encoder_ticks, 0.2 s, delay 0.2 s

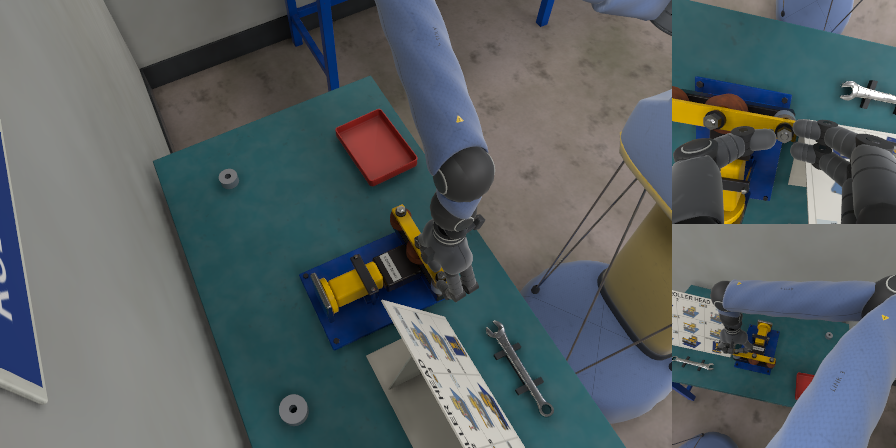R joints 107 27 -115 122 -68 5 81, 616 -65 119, 0 0 -100, -19 98 0, 18, tips 0 -21 158, 15 19 160, -15 19 160. Torso joints 750. Base. Camera 909 352 1182, -11 -50 -86, -93 35 -8
3271,2355,743,3432,1274,2100,2973,18,0,-21,158,15,19,160,-15,19,160,750,0,0,2048

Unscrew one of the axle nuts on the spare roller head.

3246,2362,771,3431,1250,2089,3480,18,0,-21,158,15,19,160,-15,19,160,752,0,0,2048
